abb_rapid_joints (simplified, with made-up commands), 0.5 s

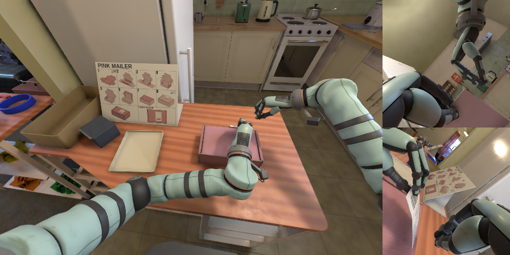R joints 54 46 -19 84 117 -84 -16, 587 -172 981, 12 29 -95, 35 88 31, 0, tips 11 35 104, 18 42 105, 3 42 105. L joints 52 4 -60 98 -22 -94 97, 523 -104 979, 85 -4 -53, -53 9 -85, 0, tips 14 -34 104, 18 -43 105, 4 -42 105. Torso joints 224. Base. Head 9 38. Camera 157 11 1347, 68 12 -73, 15 -99 -2
T_ROB_R: MoveAbsJ [54.2,45.7,-18.7,83.8,116.7,-84.4,-16.1], v10, fine, tool0;
T_ROB_R: g_MoveTo 0.0;
T_ROB_R: Set_thumb [11.4,34.9,104.5];
T_ROB_R: Set_index [18.2,41.5,105.3];
T_ROB_R: Set_middle [2.8,41.9,105.1];
T_ROB_L: MoveAbsJ [51.6,4.2,-60.0,98.4,-22.1,-93.7,96.9], v10, fine, tool0;
T_ROB_L: g_MoveTo 0.0;
T_ROB_L: Set_thumb [13.8,-33.7,103.6];
T_ROB_L: Set_index [18.4,-42.9,104.6];
T_ROB_L: Set_middle [3.6,-42.2,104.9];
Set_torso [223.5];
Set_base [0.0,0.0,0.0];
Set_head [8.6,38.0];

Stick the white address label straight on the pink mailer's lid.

T_ROB_R: MoveAbsJ [54.2,45.6,-18.8,83.9,116.5,-84.3,-15.9], v10, fine, tool0;
T_ROB_R: Set_thumb [12.4,38.6,103.5];
T_ROB_R: Set_index [18.1,41.3,105.2];
T_ROB_R: Set_middle [3.4,41.2,104.9];
T_ROB_L: MoveAbsJ [51.5,4.6,-59.8,98.4,-22.1,-93.3,97.0], v10, fine, tool0;
T_ROB_L: g_MoveTo 0.3;
T_ROB_L: Set_thumb [15.1,-41.2,100.6];
T_ROB_L: Set_index [17.0,-37.5,102.5];
T_ROB_L: Set_middle [3.8,-38.5,103.0];
Set_base [0.0,-0.1,0.0];
